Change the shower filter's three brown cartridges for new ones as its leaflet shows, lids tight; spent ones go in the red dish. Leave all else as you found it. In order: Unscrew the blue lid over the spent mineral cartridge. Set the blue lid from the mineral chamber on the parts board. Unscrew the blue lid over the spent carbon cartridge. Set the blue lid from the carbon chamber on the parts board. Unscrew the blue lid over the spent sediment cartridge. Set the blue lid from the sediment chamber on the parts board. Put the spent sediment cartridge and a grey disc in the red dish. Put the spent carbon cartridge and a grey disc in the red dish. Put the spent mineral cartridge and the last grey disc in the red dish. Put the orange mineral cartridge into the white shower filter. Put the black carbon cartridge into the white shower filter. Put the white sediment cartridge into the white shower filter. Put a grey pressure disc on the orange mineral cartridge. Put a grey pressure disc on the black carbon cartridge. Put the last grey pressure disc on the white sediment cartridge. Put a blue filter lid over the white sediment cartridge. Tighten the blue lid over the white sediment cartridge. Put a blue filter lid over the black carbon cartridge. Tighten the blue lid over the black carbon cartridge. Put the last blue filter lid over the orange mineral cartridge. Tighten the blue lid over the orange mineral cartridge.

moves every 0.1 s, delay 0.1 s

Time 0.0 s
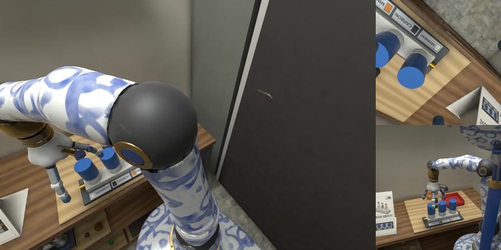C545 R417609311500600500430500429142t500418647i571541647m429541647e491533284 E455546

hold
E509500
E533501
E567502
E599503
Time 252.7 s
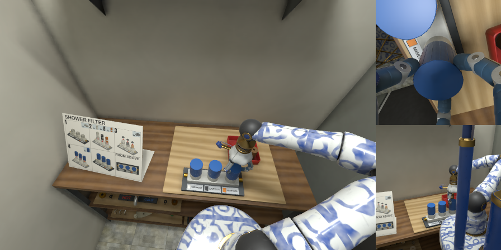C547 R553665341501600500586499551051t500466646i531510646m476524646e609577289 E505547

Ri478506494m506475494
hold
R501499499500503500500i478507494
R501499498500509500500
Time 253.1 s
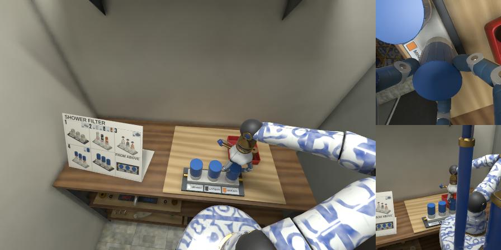C547 R553665341500600500589500546050t500466646i530510646m476524646e609576288 E505547

R501499498499514500500
R501499498499511500500
Re500501500
Ri486497495
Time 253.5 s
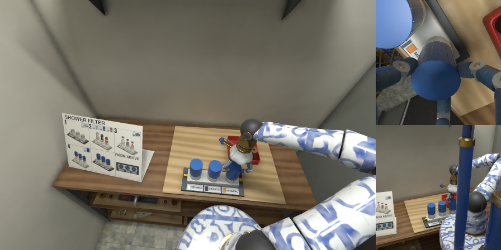C547 R553665341500600500594500534050t500465646i524519646m476523646e608575288 E505547

hold
Rt500511497i490497497m507484496
Rt500504499i496499499m502495499
Rt500499500i500501500m499500500
Ri500501500m498500500
Rt500498500i501501500m497499500
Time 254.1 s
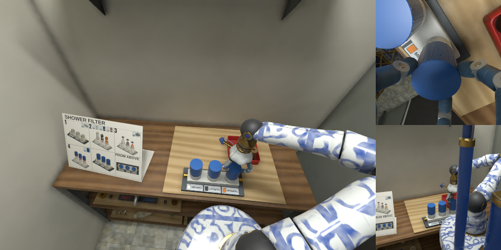C547 R553665341500600500594500533052t500464646i526519646m477525646e609575288 E505547

Rt500497500i501501500m497499500
Rt500494500i506503500m493501500
Rt500496500i509503500m491500500
Ri508502500m492497500
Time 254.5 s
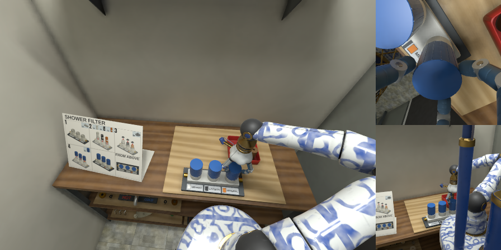C547 R553664341500600500594500533058t500460646i528520646m472525646e609575288 E505547

Ri505500500
Ri502499500
Rm499498500
hold
hold
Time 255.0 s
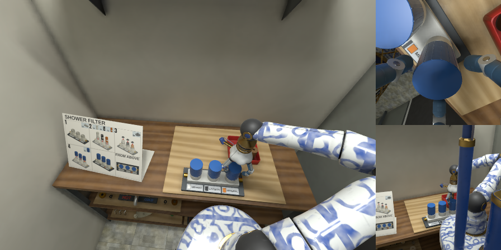C547 R553664341500600500594500533067t500458646i536521646m464522646e609575288 E505547

R500493500
R500484499
R499470497e498489488
R499459494t500497500i503501500m497501500e497486483
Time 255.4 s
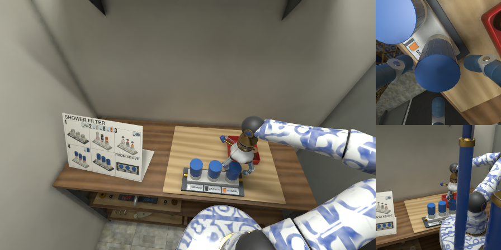C547 R553659340500600500594500533067t500458646i536521646m464521646e608573286 E505547

R499456488t500491500i508504500m492504500e497484478
R498459484t500489500i509505500m491505500e497486477
R498469486e498490482
R498481491e498495490
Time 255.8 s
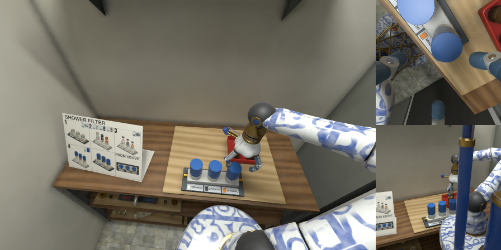C547 R552641335500600501595500533084t500449646i543525646m457525646e607567277 E505547

R499491496
hold
hold
hold
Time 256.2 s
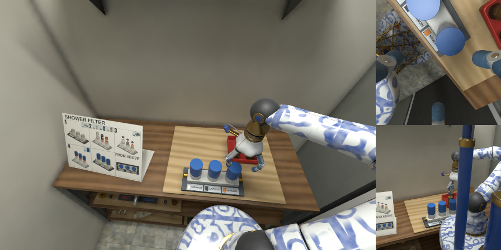C547 R552638333500600500594500533089t500447646i545526646m455526646e607565274 E505547

hold
hold
hold
hold
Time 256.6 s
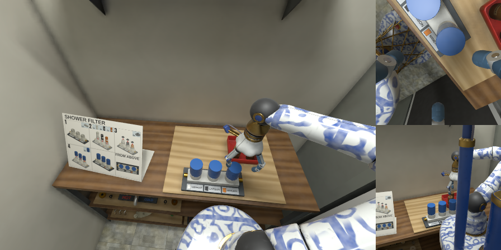C547 R552638333500600500594500533089t500447646i545526646m455526646e607565274 E505547

hold
hold
hold
hold
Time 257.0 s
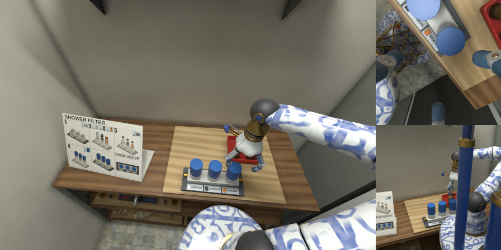C547 R552638333500600500594500533089t500447646i545526646m455526646e607565274 E505547

done
